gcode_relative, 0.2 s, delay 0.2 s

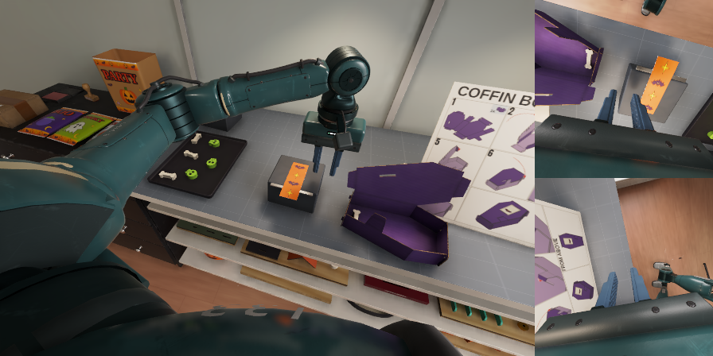R 507 -326 1013, -3 -19 -98, -97 -22 7, 24. L 494 133 958, 1 -1 -100, -23 97 -1, 26. Base. Head 31 45. Camera 99 43 1305, 61 37 -70, 52 -85 0

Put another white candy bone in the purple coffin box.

T2 G91 G1 X4.8 Y56.8 Z0.4 A0.2 B0.1 C0.5 S26.0
